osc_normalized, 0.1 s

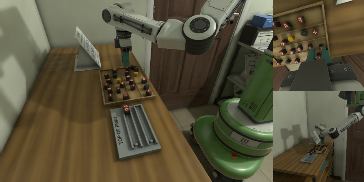R 786 -85 66, 0 1 -100, 5 -100 -1, 26. Base. Camera 863 634 412, -15 -79 -59, -98 18 0

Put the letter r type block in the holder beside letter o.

[0.002, -0.012, -0.003, 0.002, 0.000, -0.019, 0.45, 0.000, 0.000, 0.000]
